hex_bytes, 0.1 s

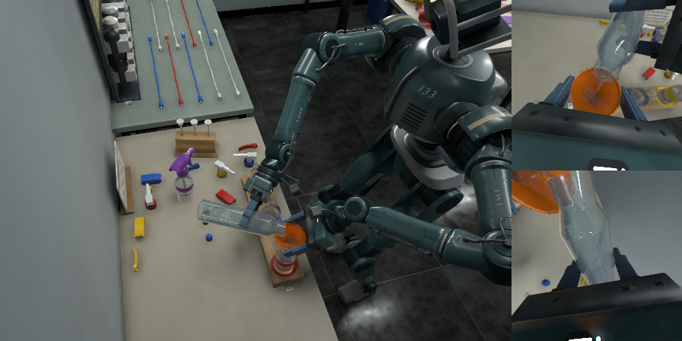R 10 869 527, -42 48 -77, -12 -87 -48, 55. L 125 900 505, -75 67 -1, 0 1 100, 79. Base. Camera 1087, 3 78 63, 100 -4 0

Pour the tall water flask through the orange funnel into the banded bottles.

8008008008008008008CD80080080080080080055A800800800
